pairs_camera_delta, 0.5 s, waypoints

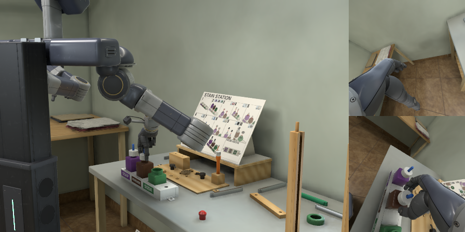R -125 166 1608, 1 99 15, -31 -14 94, 49, tips 15 14 124, 24 79 126, 6 79 126, -10 41 63, -21 40 56. L -576 -93 1955, 0 99 17, -45 15 -88, 96, tips 15 12 123, 21 -106 124, 4 -106 125, -13 -107 122, -28 -104 102. Base. Camera 564, 0 -99 -17

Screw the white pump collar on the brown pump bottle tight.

R: position x=+1 y=-2 z=+1 rotation rx=+0.1 ry=-55.0 rz=-8.6 grip=-1 thumb thumb_x=+0 thumb_y=+1 thumb_z=+0 index index_x=+0 index_y=+0 index_z=+0 middle middle_x=+0 middle_y=+0 middle_z=+0 ring ring_x=+0 ring_y=+0 ring_z=+2 little little_x=+0 little_y=+0 little_z=+2 | L: position x=+0 y=+0 z=+1 | base forward=+0 left=+0 turn_left=+0.0
